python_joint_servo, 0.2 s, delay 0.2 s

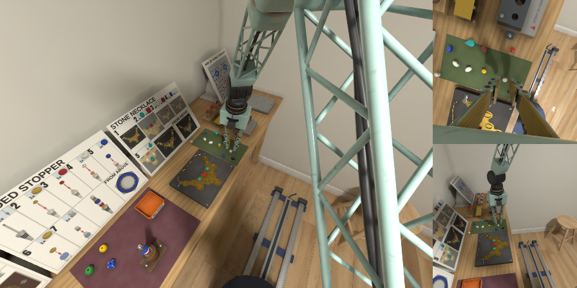R joints -41 42 109 1 28 30, 583 486 59, 0 1 -100, 18 -98 -1, 26. Torso joints 143. Camera 46 251 730, 56 34 -75, 52 -85 0
arm.servo_j([-0.716, 0.727, 1.909, 0.018, 0.495, 0.517])
arm.gripper.move(0.026)
torso.move(0.143)

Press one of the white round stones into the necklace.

arm.servo_j([-0.721, 0.764, 1.917, 0.005, 0.447, 0.533])
arm.gripper.move(0.027)
